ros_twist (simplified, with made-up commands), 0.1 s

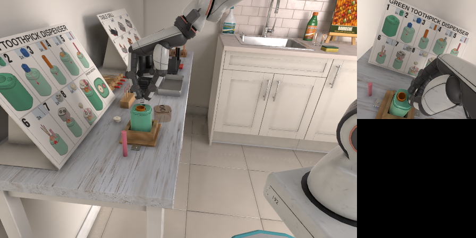R 451 -355 945, 17 18 -97, 86 -51 5, 1, tips 21 55 176, 34 77 178, 9 77 178, -14 58 86, -31 57 78. Camera 544 266 1208, -27 -84 -48, -96 27 6

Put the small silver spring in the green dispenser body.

twist: {linear: {x: -0.002, y: -0.006, z: -0.018}, angular: {x: 0.00, y: 0.00, z: 0.00}}
gripper: {position: 0.000}
thumb: {thumb_x: 0.000, thumb_y: 0.000, thumb_z: 0.000}
index: {index_x: 0.000, index_y: 0.000, index_z: 0.000}
middle: {middle_x: 0.000, middle_y: 0.000, middle_z: 0.000}
ring: {ring_x: 0.000, ring_y: 0.000, ring_z: 0.000}
little: {little_x: 0.000, little_y: 0.000, little_z: 0.000}
